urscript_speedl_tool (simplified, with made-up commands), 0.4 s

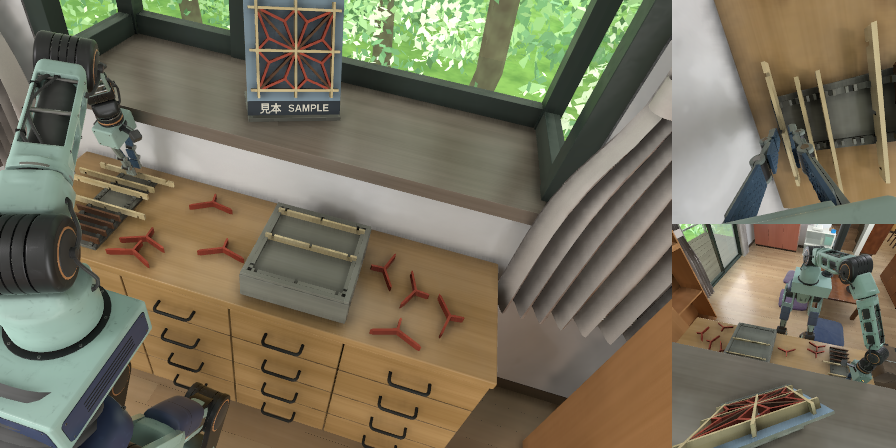R -498 871 1075, 6 98 20, -25 21 -94, 18. Base. Camera 934, 8 69 72, 99 -12 0

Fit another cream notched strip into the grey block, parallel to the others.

speedl(in_tool([-0.002, 0.000, 0.044, 0.00, 0.00, 0.00]), a=5)
rq_move(222)
set_base([0.000, 0.000, 0.000])
